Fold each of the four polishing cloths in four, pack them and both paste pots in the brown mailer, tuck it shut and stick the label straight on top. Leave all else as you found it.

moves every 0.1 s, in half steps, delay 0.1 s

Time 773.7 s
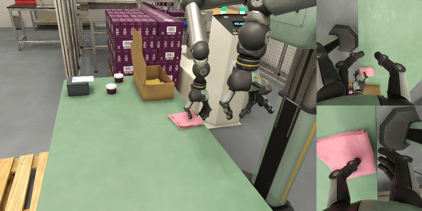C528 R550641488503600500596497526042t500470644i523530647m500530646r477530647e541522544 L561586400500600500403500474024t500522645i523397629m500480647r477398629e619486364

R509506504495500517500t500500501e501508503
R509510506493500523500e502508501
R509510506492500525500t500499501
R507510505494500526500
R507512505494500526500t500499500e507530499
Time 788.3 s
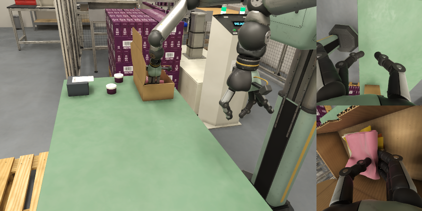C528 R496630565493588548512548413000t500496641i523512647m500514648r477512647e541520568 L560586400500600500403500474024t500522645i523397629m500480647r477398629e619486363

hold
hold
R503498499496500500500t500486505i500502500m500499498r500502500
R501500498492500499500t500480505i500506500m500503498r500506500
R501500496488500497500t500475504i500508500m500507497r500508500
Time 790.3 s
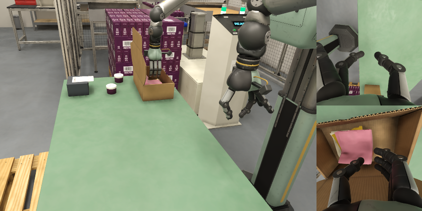C528 R497613561499600502524502403024t500478645i523520647m500520646r477520647e550507597 L561586400500600500403500474024t500522645i523397629m500480647r477398629e619486363

R500476515496496499500
hold
R503498499500500500500
R503498499
hold
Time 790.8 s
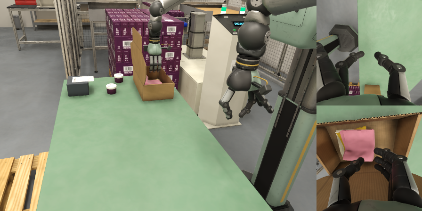C528 R497610563500600500526500404024t500478645i523520647m500520646r477520647e552505599 L560586400500600500403500474024t500522645i523397629m500480647r477398629e619486364

hold
hold
R507482494500492500500t500496500i500504500m500504500r500504500
R510464485499484502500t500493500i500507500m500507500r500507500e501476503
R516444476499476504500t500490500i500510500m500510500r500510500
R523430470499468502500t500488500i500511500m500511500r500511500
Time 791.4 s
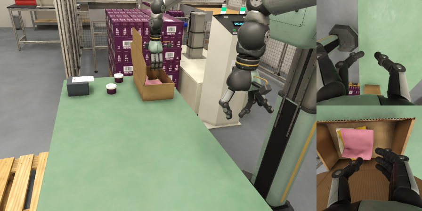C528 R498605561499600500534500406032t500474645i523524647m500524646r477524647e552503600 L560586400500600500403500474024t500522645i523397629m500480647r477398629e619486363

R523428468499464502500t500488500i500512500m500512500r500512500
R520430467497464503500t500487500i500512500m500512500r500512500
R517434468497464501500t500487500i500512500m500512500r500512500
R515438467499464502500t500487500i500512500m500512500r500512500
R514442465499464502500t500487500i500512500m500512500r500512500e497470486
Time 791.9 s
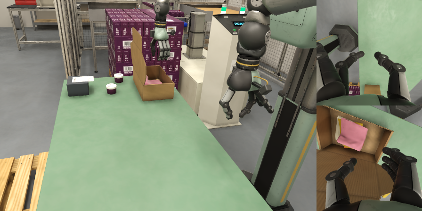C528 R503587552497600497564500423066t500458645i523541647m500541646r477541647e555494603 L561586400500600500403500474024t500522645i523397629m500480647r477398629e618485364

R514446465497464501500t500487500i500512500m500512500r500512500e499468487
R512446464497464501500t500487500i500512500m500512500r500512500e497466481
R512450464497464501500t500487500i500512500m500512500r500512500e496458477
R512454464497464501500t500488500i500512500m500512500r500512500e495460474
R510452463497464501500t500487500i500511500m500511500r500512500
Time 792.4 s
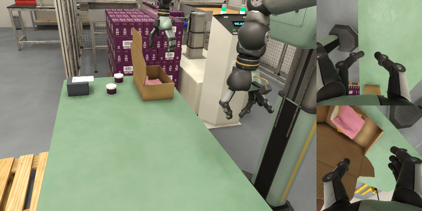C528 R506573542497600494586500449102t500440645i523560647m500560647r477559647e556485600 L560586400500600500403500474024t500522645i523397629m500480647r477398629e619486363

R510456463498464499500t500488500i500510500m500511500r500510500
R509458462498464499500t500493500i500509499m500509499r500509499
R508460464497464501500t500495500m500505500
R510462465497464501500t500496499e497468471
R509466462497464501500e499460465
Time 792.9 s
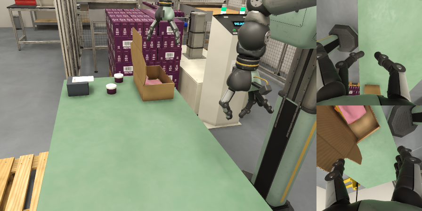C528 R508562532499600491598499481126t500427645i523574647m500574646r477574646e555478595 L560586400500600500403500474024t500522645i523397629m500480647r477398629e618486364

R508470464497466501500e498468467
R507474466497466501500t500499500
R503478467498464499500
R499480465498464499500
R496482466498464499500
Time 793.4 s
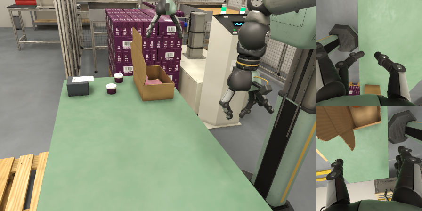C528 R509554522502599489599499515126t500424645i523574646m500574647r477574646e554470587 L561586400500600500403500474024t500522645i523397629m500480647r477398629e619486363

R493484465498464499500
R489484463498466499500
R485486462496464500500
R484490465496466500500
R487494473498472499500
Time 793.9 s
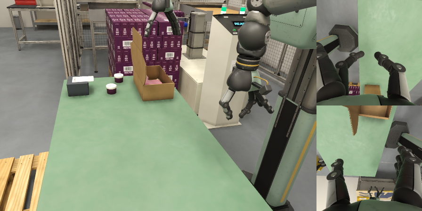C528 R505550512506599488588500547126t500424645i523574646m500574647r477574646e552466576 L561586400500600500403500474024t500522645i523397629m500480647r477398629e619486364

R490496481500480500500
R497498492500490500500
hold
hold
hold
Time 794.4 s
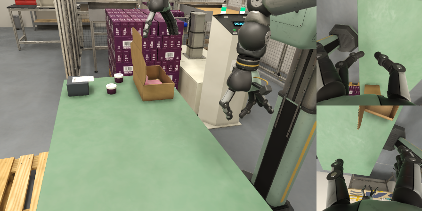C528 R503550508508599489582500558126t500424645i523574646m500574647r477574646e550465568 L560586400500600500403500474024t500522645i523397629m500480647r477398629e619486363

hold
hold
R501500503
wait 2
R503498503
hold
B501498500
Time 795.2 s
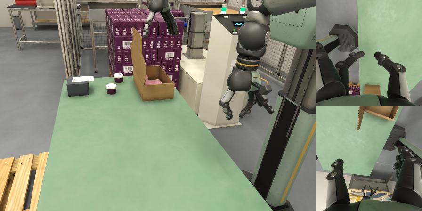C528 R503550508508599489582500558126t500424645i523574646m500574647r477574646e550466569 L561586400500600500403500474024t500522645i523397629m500480647r477398629e619486363

B504492500
B509484500
B513475500
B518467499
B522459499
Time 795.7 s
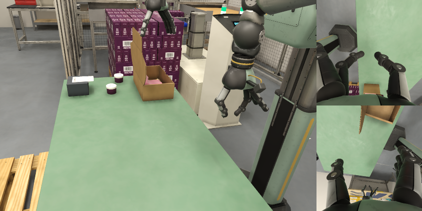C528 R497550514508599489582500558126t500424645i523574646m500574647r477574646e542466577 L555586406500600500403500474024t500522645i523397629m500480647r477398629e610486372

B525454499
B527448499
B529445499
B531441499
B532440500
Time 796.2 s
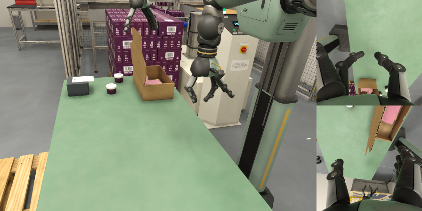C528 R478550536508599489582500557126t500424645i523574646m500574647r477574646e526466596 L535586427500600500403500474024t500522645i523397629m500480647r477398629e593486391

B532441499
B533440499
B530444499
B528446499
B526452499
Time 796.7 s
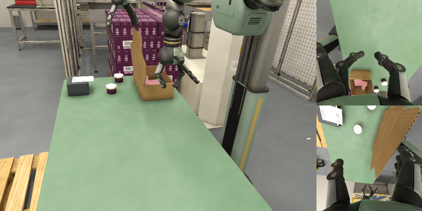C528 R453550564508599489582500557126t500424645i523574646m500574647r477574646e501466623 L510586455500600500403500475024t500522645i523397629m500480647r477398629e568486418

B524456499
B519464499
B515472500
B511480500
B506488500
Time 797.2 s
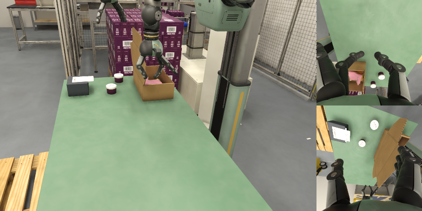C528 R436550584508599488582500557126t500424645i523574646m500574647r477574646e485465642 L492586474500600499403500475024t500522645i523397629m500480647r477398629e551486436

hold
hold
hold
hold
hold
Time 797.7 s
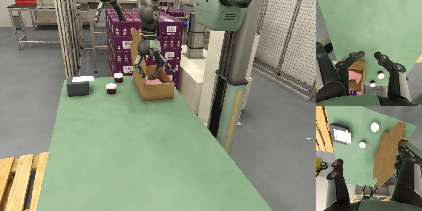C528 R435550585508599489582500557126t500424645i523574646m500574647r477574646e482466645 L491586475500600500403500475024t500522645i523397629m500480647r477398629e549486439

hold
hold
hold
hold
hold
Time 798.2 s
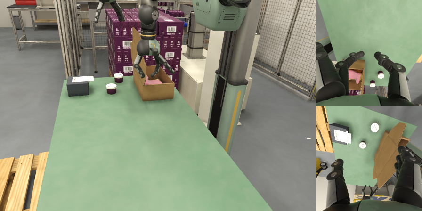C528 R434550585508599489582500557126t500424645i523574646m500574647r477574646e482466645 L491586476500600500403500475024t500522645i523397629m500480647r477398629e548486439

R502504501500492500500
R502510501500484500500
R502520501500476500500
R500528500500468500500
R502534501500464500500
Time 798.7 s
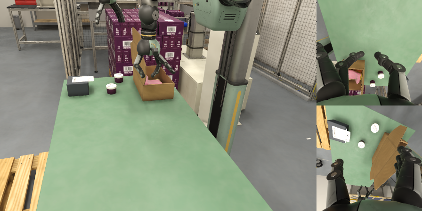C528 R434552585510599490576499565126t500424645i523574646m500574647r477574646e482466643 L491586476500600500403500475024t500522645i523397629m500480647r477398629e548486439

R504540500499464502500
R503546499499466502500
R502550501500466500500
R502552501500466500500e481536482
R504554500499466502500e481540484
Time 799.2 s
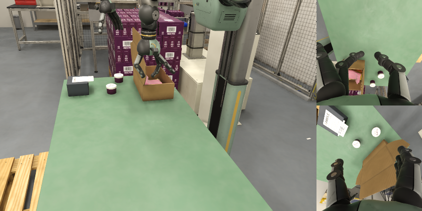C528 R434564584512599493550500587126t500424645i523574646m500574647r477574646e479470638 L491586476500600500403500475024t500522645i523397629m500480647r477398629e548486439

R506562500500464500500e482544486
R510566502500464500500e483544484
R514572503499466502500e482550491
R522584504499466502500e483558495
R524586505500468500500
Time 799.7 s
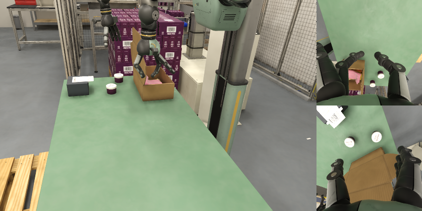C528 R435582584514599498518500598126t500424645i523574646m500574647r477574646e474482636 L491586476500600500403500475024t500522645i523397629m500480647r477398629e548486439

R524588505500470500500e487560490
R518586503499474502500e488564493
R516588504499482502500
R513588505500490500500
R511586504
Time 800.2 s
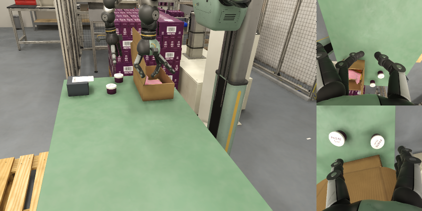C528 R440609585514599502491500600126t500424645i523574646m500574647r477574646e471500633 L491586476500600500403500475024t500522645i523397629m500480647r477398629e548486439

R509570504e496556488
R507550503e500552496
R503522503
R503506503
hold
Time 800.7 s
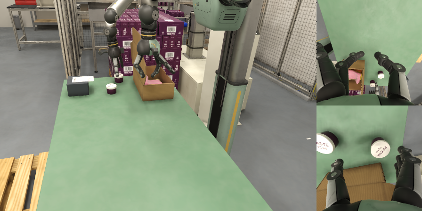C528 R442623585514599502490500600126t500424645i523574646m500574647r477574646e470510632 L491586476500600500403500475024t500522645i523397629m500480647r477398629e548486439

hold
R502506501
R502514501
R504524501
R504532501
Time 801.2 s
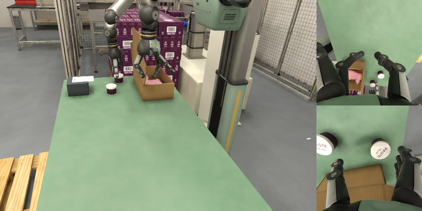C528 R442625585514599502490499600126t500424645i523574646m500574647r477574646e470512631 L491586476500600500403500475024t500522645i523397629m500480647r477398629e548486439

R504536501
R504534501
R502526501
R502518501
R503510503
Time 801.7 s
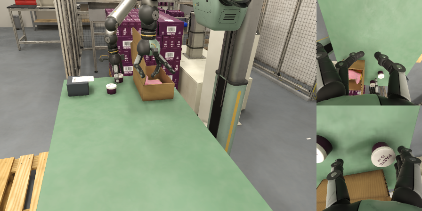C528 R442634585514599502490500600126t500424645i523574646m500574647r477574646e471517629 L491586476500600500403500475024t500522645i523397629m500480647r477398629e548486439

hold
hold
hold
R502498501t500502499i500499499m500499499r500499499
Rt500499499i500497500r500497500
Rt500517505i500497500m500499499r500497500
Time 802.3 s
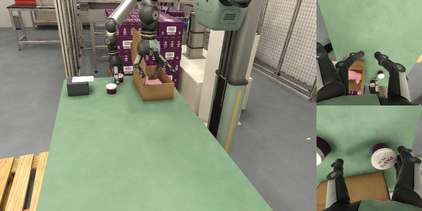C528 R442635585514599502490500600126t500425645i523574646m500574647r477574646e471518629 L491586476500600500403500475024t500522645i523397629m500480647r477398629e548486439

Rt500526508i500495501m500496500r500495501
Rt500527508i500495501m500495501r500494501
Rt500528505i500495501m500494501
Rt500529502i500495500m500494501r500495500
Rt500529500i500495500m500495500r500495500
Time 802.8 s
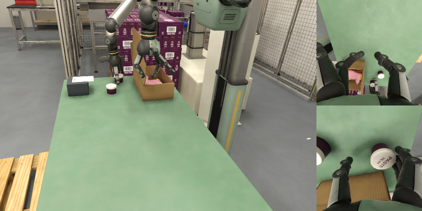C528 R442635585514599502490500600096t500454653i523566647m500568646r477566647e471518629 L491586476500600500403500475024t500522645i523397629m500480647r477398629e548486439

Rt500529497i500495500r500495500
Rt500527495i500495500r500495500
Rt500522493i500495499r500495499
Rt500517492i500495499r500495499
Rt500515491i500493500r500493500
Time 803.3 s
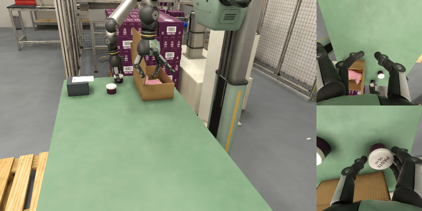C528 R442635585514599502490500600058t500489650i523559647m500564646r477559647e471518629 L491586476500600500403500475024t500522645i523397629m500480647r477398629e548486439

Rt500517488i500487501m500499501r500489500
Rt500527481i500483501m500497502r500485501
Rm500494502r500484501
Rm500490503
Ri499482501m500486503r501483501
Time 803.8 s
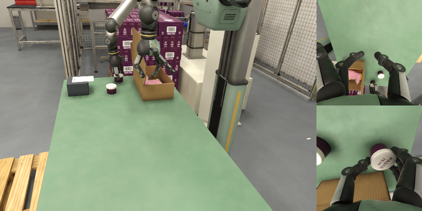C528 R442635585514599502490500600053t500498644i523558646m500568646r477556646e471518629 L491586476500600500403500475024t500522645i523397629m500480647r477398629e548486439

Ri499482501m500485503r501484501
Ri499482501m500485503r501484501
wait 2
R501478503
R502454501
R500428500500502500500
R500416500500504500500
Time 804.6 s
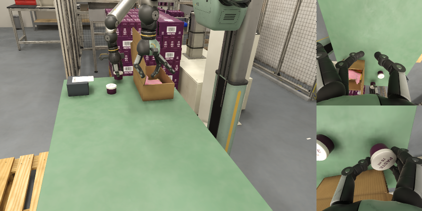C528 R442627585514599502491500600052t500498644i523558646m500567646r477556646e470512632 L491586476500600500403500475024t500522645i523397629m500480647r477398629e548486439

R499442502500504500500
R501480503
hold
hold
hold
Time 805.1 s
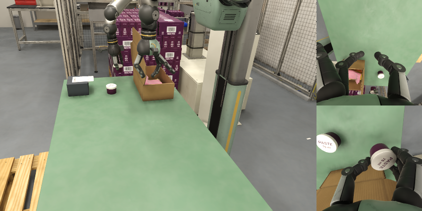C528 R441619585514599501493500600052t500498644i523558646m500567646r477556646e470508634 L491586476500600500403500475024t500522645i523397629m500480647r477398629e548486439

hold
R502456501500502500500
R500416500500506500500
R497398501500508500500
R501404503500510500500
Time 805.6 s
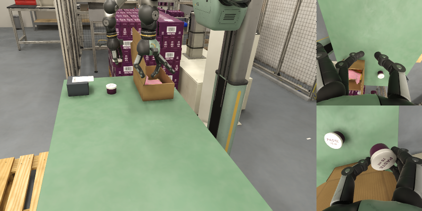C528 R441606585514599501497500600052t500498644i523558646m500567646r477556646e471500637 L491586476500600500403500475024t500522645i523397629m500480647r477398629e548486439

R502402501500516500500
R502402501500524500500
R503406499501530498500e512444507
R503404499501534498500e516438504
R505404498500534500500e519434506
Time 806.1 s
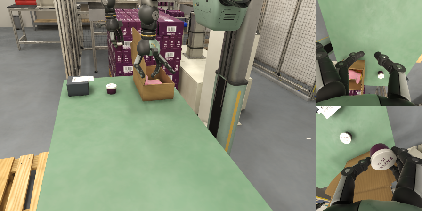C528 R441580584513599497520500598052t500498644i523558646m500567646r477556646e474484642 L491586476500600500403500475024t500522645i523397629m500480647r477398629e548486439

R507412499500534500500e519442506
R507422499500534500500e516454502
R507434499501536498500e517458500
R507448499501536498500e514470503
R512458498500534500500e510482508
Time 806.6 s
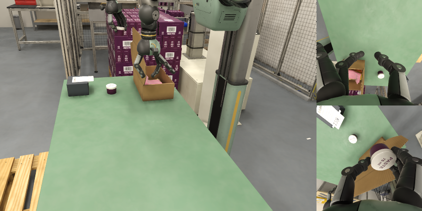C528 R442561583512599494549500587052t500498644i523558646m500567646r477556646e479473645 L491586476500600500403500475024t500522645i523397629m500480647r477398629e548486439

R520464497500534500500e511482511
R527466498500534500500e514478512
R534468496500534500500e514482519
R540470497498536499500e511490522
R545472496498534499500
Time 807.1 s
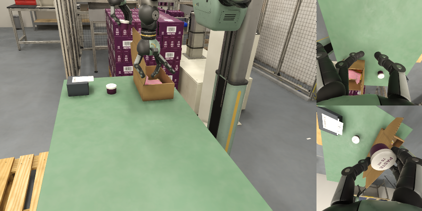C528 R450552581508599489577500564052t500498644i523558646m500567646r477556646e483467652 L491586476500600500403500475024t500522645i523397629m500480647r477398629e548486439

R546474497500534500500e514488519
R547478495501536498500e516480515
R547482495501536498500e514486514
R547484495500534500500e509494514
R548488493498534499500
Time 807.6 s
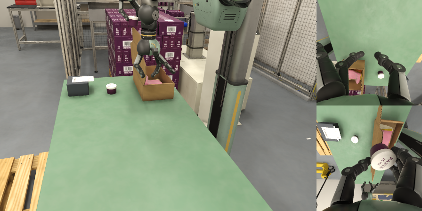C528 R461547580505599488592500538052t500498644i523558646m500567646r477556646e487463656 L491586476500600500403500475024t500522645i523397629m500480647r477398629e548486439

R543492494499534497500
R542496493501536498500
R540498490500536500500
R540502490498534499500
R540506490499534497500
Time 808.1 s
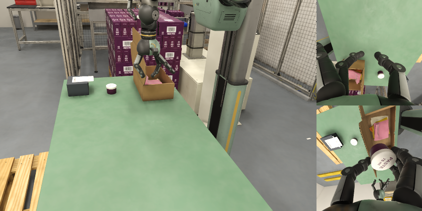C528 R472546577500599486600501506052t500498644i523558646m500567646r477556646e488464659 L491586476500600500403500475024t500522645i523397629m500480647r477398629e548486439

R543508489501536498500
R542510487500534500500e496496483
R542512487498534499500e496496483
R542514487499536497500
R540516486499536497500
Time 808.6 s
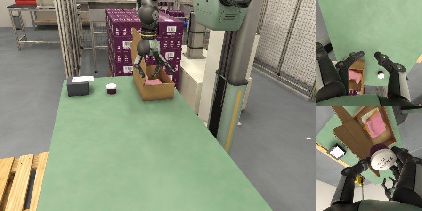C528 R483549574496599487596500473052t500498644i523558646m500567646r477556646e487464657 L491586476500600500403500475024t500522645i523397629m500480647r477398629e548486439

R536520484500536500500
R532522485500534500500
R527522485498534499500
R526524484498536499500
R522528483501536498500
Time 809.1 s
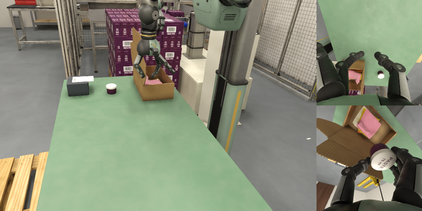C528 R491555569492599488582500442052t500498644i523558646m500567646r477556646e484464648 L491586476500600500403500475024t500522645i523397629m500480647r477398629e548486439

R518536481501534498500e485510451
R516548481498536499500e484518448
R516558481498534499500
R516572483498534499500
R516578483500536500500
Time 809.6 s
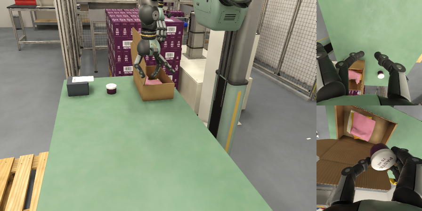C528 R495569564489599492558500419052t500498644i523558646m500567646r477556646e479469634 L491586476500600500403500475024t500522645i523397629m500480647r477398629e548486439

R513582484500536500500
R512584486498534499500e483560446
R509586488496530499500e487558456
R506586491496524499500e487566467
R498586495494512500500e485584490
